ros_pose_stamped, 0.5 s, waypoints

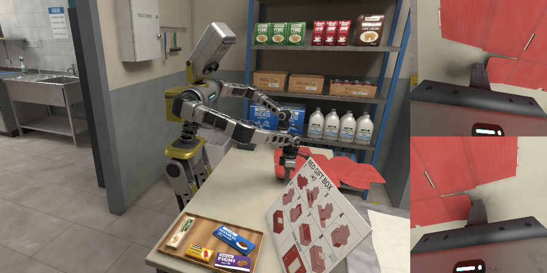R 526 -56 28, 0 0 -100, 16 -99 0, 0. L 461 345 28, 0 0 -100, 15 -99 0, 0. Base. Camera 543 -1261 700, -32 87 -36, 94 35 0
right_pose: {position: {x: 0.5256, y: -0.0560, z: 0.0285}, orientation: {x: 0.997, y: 0.079, z: 0.001, w: 0.001}}
right_gripper: {position: 0.0000}
left_pose: {position: {x: 0.4613, y: 0.3453, z: 0.0281}, orientation: {x: 0.997, y: 0.076, z: 0.000, w: 0.001}}
left_gripper: {position: 0.0000}
base: {forward: 0.0000, left: 0.0000, turn_left: 0.000}

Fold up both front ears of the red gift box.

right_pose: {position: {x: 0.5257, y: -0.0541, z: 0.0163}, orientation: {x: 0.997, y: 0.079, z: 0.002, w: 0.001}}
right_gripper: {position: 0.0002}
left_pose: {position: {x: 0.4620, y: 0.3423, z: 0.0161}, orientation: {x: 0.997, y: 0.076, z: 0.001, w: 0.000}}
